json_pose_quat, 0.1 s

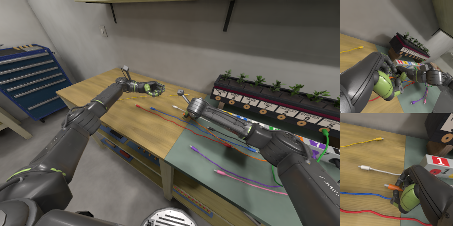R 602 18 26, 15 41 -90, 84 -53 -10, 2, tips 17 34 106, 19 58 108, 6 44 67, -9 40 59, -21 39 54. L 591 159 175, -51 -83 -21, -85 53 -1, 9, tips 18 -30 107, 18 -63 107, 6 -44 74, -10 -40 66, -21 -39 60. Base. Camera 106 18 504, 72 14 -68, 20 -98 0
{"right": {"position": [0.602, 0.018, 0.026], "rotation": [0.151, -0.858, -0.463, -0.167], "gripper": 0.002, "thumb": [0.017, 0.034, 0.106], "index": [0.019, 0.058, 0.108], "middle": [0.006, 0.044, 0.067], "ring": [-0.009, 0.040, 0.059], "little": [-0.021, 0.039, 0.054]}, "left": {"position": [0.591, 0.159, 0.175], "rotation": [0.546, 0.375, -0.683, 0.308], "gripper": 0.009, "thumb": [0.018, -0.030, 0.107], "index": [0.018, -0.063, 0.107], "middle": [0.006, -0.044, 0.074], "ring": [-0.010, -0.040, 0.066], "little": [-0.021, -0.039, 0.060]}, "base": [0.000, 0.000, 0.000]}

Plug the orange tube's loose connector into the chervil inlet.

{"right": {"position": [0.602, 0.017, 0.076], "rotation": [0.156, -0.864, -0.446, -0.172], "gripper": 0.000, "thumb": [0.018, 0.039, 0.104], "index": [0.019, 0.054, 0.105], "middle": [0.006, 0.044, 0.064], "ring": [-0.010, 0.041, 0.058], "little": [-0.021, 0.040, 0.053]}, "left": {"position": [0.590, 0.159, 0.175], "middle": [0.006, -0.043, 0.074], "little": [-0.021, -0.039, 0.059]}}
